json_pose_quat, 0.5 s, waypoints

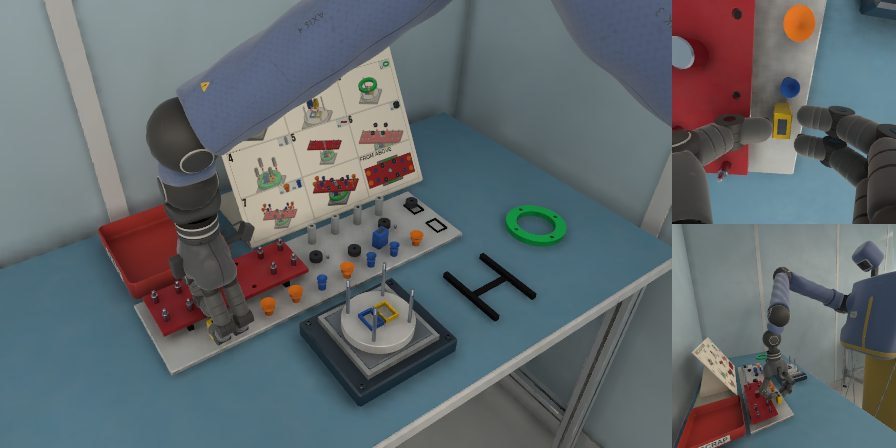R 759 136 42, -4 -1 -100, -98 -18 4, 21, tips 0 -23 159, 15 21 160, -15 21 160. Base. Camera 101 261 755, 70 -35 -63, -45 -89 0
{"arm": {"position": [0.759, 0.136, 0.042], "rotation": [0.017, 0.768, -0.640, -0.013], "gripper": 0.021, "thumb": [0.000, -0.023, 0.159], "index": [0.015, 0.021, 0.160], "middle": [-0.015, 0.021, 0.160]}, "base": [0.000, 0.000, 0.000]}

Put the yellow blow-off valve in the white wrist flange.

{"arm": {"position": [0.758, 0.136, 0.041], "rotation": [0.016, 0.768, -0.640, -0.013], "gripper": 0.011, "thumb": [0.000, -0.018, 0.159], "index": [0.015, 0.016, 0.160], "middle": [-0.015, 0.016, 0.160]}}
